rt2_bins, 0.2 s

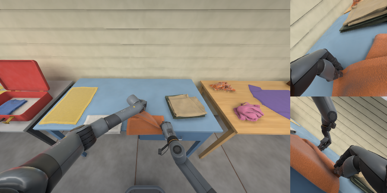R 498 -123 869, 63 10 -77, 76 12 64, 0, tips 16 38 124, 24 50 125, 6 51 126, -13 48 120. L 680 17 838, -1 -1 -100, -87 49 0, 0, tips 15 -39 124, 24 -53 126, 6 -52 125, -13 -47 121. Base. Head 0 43. Camera 132 0 1508, 73 0 -68, 0 -100 0

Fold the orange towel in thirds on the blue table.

0 128 128 128 128 128 128 255 128 128 128 128 128 128 128 128 128 128 128 128 127 129 137 126 124 130 255 128 128 128 128 128 128 128 128 128 128 128 128 128 128 128 128 128
